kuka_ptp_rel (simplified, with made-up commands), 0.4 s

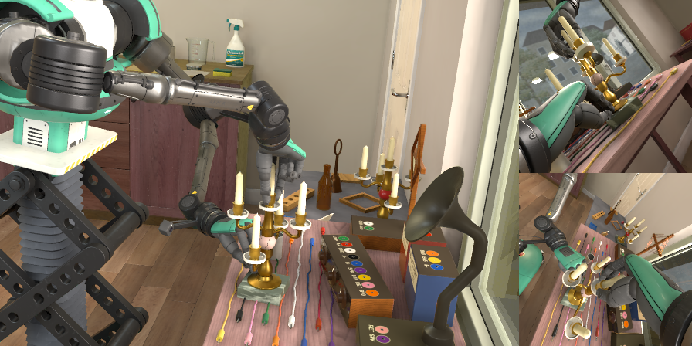R joints 103 54 -106 103 115 -49 -42, 475 -110 274, -1 0 -100, 17 99 -1, 13, tips 17 33 124, 24 61 125, 6 60 125, -10 41 58, -22 41 52. L joints 51 28 -105 93 -69 -52 124, 449 -75 102, 63 -44 -64, -52 37 -77, 0, tips 16 -46 122, 25 -51 126, 6 -48 125, -10 -42 60, -22 -40 55. Torso joints 244. Base. Camera 646 -1237 703, -16 93 -32, 98 19 6

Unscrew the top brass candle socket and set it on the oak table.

R: PTP_REL {A1 -5.93, A2 -15.23, A3 7.01, A4 -21.86, A5 9.82, A6 -31.41, A7 -45.36}
R: GRIP(0.5)
R: SET_ring({ring_x -0.8, ring_y 2.5, ring_z -2.4})
R: SET_little({little_x -0.1, little_y 0.4, little_z -1.1})
L: PTP_REL {A1 -0.14, A2 -0.17, A3 -0.10, A4 -0.39, A5 -0.20, A6 -0.04, A7 0.30}
SET_torso({t1 1.5})
